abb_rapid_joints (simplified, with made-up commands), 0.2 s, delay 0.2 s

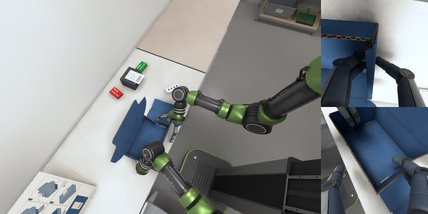R joints 3 -7 92 47 -105 10, 441 -79 86, 39 56 -73, 88 -45 13, 110, tips 0 -75 145, 12 45 147, -12 58 147. L joints -25 -1 87 -39 -91 -57, 474 127 37, 26 -5 -96, -1 100 -5, 4, tips 0 8 142, 12 -13 145, -12 -12 146. Torso joints 805. Base. Camera 323 132 903, 21 -37 -91, -90 -43 -4
T_ROB_R: MoveAbsJ [2.7,-6.5,92.4,47.0,-104.5,10.5], v10, fine, tool0;
T_ROB_R: g_MoveTo 109.8;
T_ROB_R: Set_thumb [0.0,-75.3,145.2];
T_ROB_R: Set_index [11.5,45.0,146.7];
T_ROB_R: Set_middle [-11.5,58.2,146.8];
T_ROB_L: MoveAbsJ [-24.7,-1.4,86.8,-39.2,-90.7,-57.4], v10, fine, tool0;
T_ROB_L: g_MoveTo 3.5;
T_ROB_L: Set_thumb [0.0,8.2,142.2];
T_ROB_L: Set_index [11.5,-12.9,144.8];
T_ROB_L: Set_middle [-11.5,-12.0,145.6];
Set_torso [805.1];
Set_base [0.0,0.0,0.0];

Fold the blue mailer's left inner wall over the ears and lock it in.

T_ROB_R: MoveAbsJ [2.4,-8.2,99.4,45.4,-107.9,3.4], v150, fine, tool0;
T_ROB_R: g_MoveTo 102.2;
T_ROB_R: Set_thumb [0.0,-75.4,145.3];
T_ROB_R: Set_index [11.5,25.9,146.7];
T_ROB_R: Set_middle [-11.5,60.9,146.7];
T_ROB_L: MoveAbsJ [-24.7,-1.3,86.8,-39.1,-90.7,-57.3], v10, fine, tool0;
T_ROB_L: g_MoveTo 0.0;
T_ROB_L: Set_thumb [0.0,-0.2,139.8];
T_ROB_L: Set_index [11.5,-7.9,142.8];
T_ROB_L: Set_middle [-11.5,2.1,139.6];
